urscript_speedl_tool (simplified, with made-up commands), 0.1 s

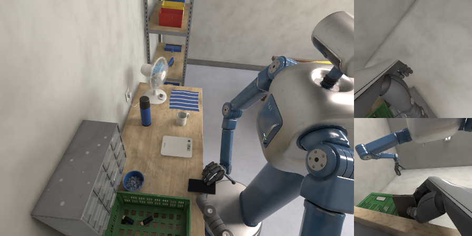R 266 1131 490, -76 -3 -65, 2 -100 2, 4, tips 22 54 176, 29 80 178, 6 79 178, -17 72 172, -39 76 155. L 21 405 73, -68 18 71, 71 -5 70, 136, tips 21 15 175, 30 -148 177, 6 -149 178, -18 -150 173, -40 -147 146. Camera 2041, 5 74 67, 100 -6 0

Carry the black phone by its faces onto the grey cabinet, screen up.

right: speedl(in_tool([0.001, 0.145, 0.008, -0.17, -0.01, 0.01]), a=5)
right: rq_move(255)
right: set_thumb([0.000, 0.000, 0.000])
right: set_index([0.000, 0.000, 0.000])
right: set_middle([0.000, 0.000, 0.000])
right: set_ring([0.000, 0.000, 0.000])
right: set_little([0.000, 0.000, 0.000])
left: speedl(in_tool([0.000, 0.000, 0.000, 0.00, 0.00, 0.00]), a=5)
left: rq_move(0)
left: set_thumb([0.000, 0.000, 0.000])
left: set_index([0.000, 0.000, 0.000])
left: set_middle([0.000, 0.000, 0.000])
left: set_ring([0.000, 0.000, 0.000])
left: set_little([0.000, 0.000, 0.000])
